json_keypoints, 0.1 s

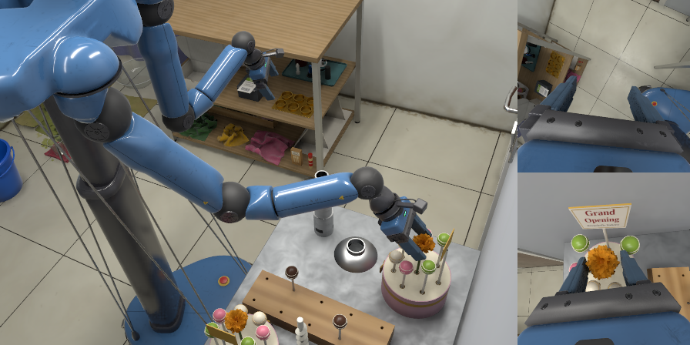R 742 -214 208, 60 -20 -78, -31 -95 1, 59. L 323 499 162, 30 23 -93, -8 -96 -27, 94. Base. Camera 537 -994 1290, -14 68 -72, 99 9 -11
{"right": {"points": [670.4, -189.9, 301.4, 754.0, -176.4, 207.8, 729.8, -251.1, 208.3]}, "left": {"points": [286.5, 471.8, 273.5, 317.9, 444.5, 147.4, 327.4, 554.0, 177.6]}, "base": [0.0, 0.0, 0.000]}

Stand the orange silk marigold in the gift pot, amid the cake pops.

{"right": {"points": [649.2, -183.1, 325.3, 732.8, -169.2, 231.7, 708.9, -244.0, 232.2]}, "left": {"points": [286.2, 471.9, 273.6, 317.7, 444.7, 147.4, 327.2, 554.2, 177.6]}, "base": [0.1, -0.1, 0.000]}
